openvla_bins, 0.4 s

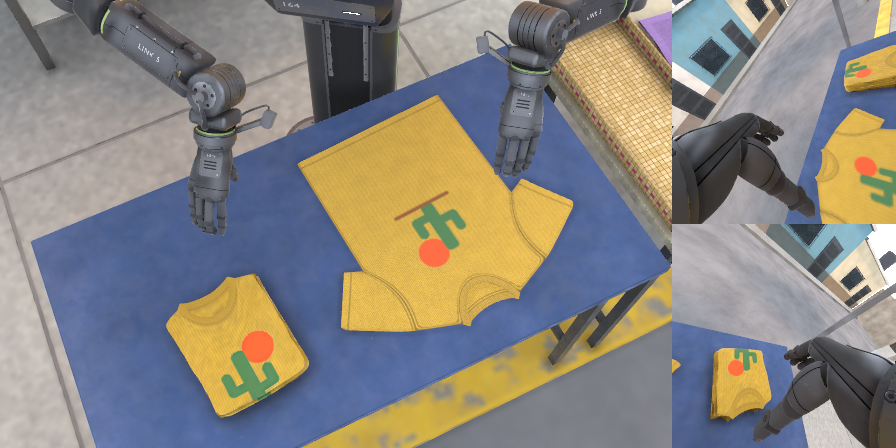R -178 -34 1269, 4 44 90, -20 88 -42, 81, tips 13 -10 103, 18 89 104, 3 90 105, -11 90 102, -24 88 86. L 275 -131 1276, 4 44 90, 20 -88 42, 81, tips 13 10 103, 18 -89 104, 3 -90 105, -11 -90 102, -24 -88 86. Base. Camera 2268, -4 -44 -90

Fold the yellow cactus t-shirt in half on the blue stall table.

128 128 128 128 128 128 255 128 128 128 128 128 128 128 128 128 128 128 128 128 128 128 132 136 135 134 124 136 255 128 128 128 128 128 128 128 128 128 128 128 128 128 128 128 128 128 128
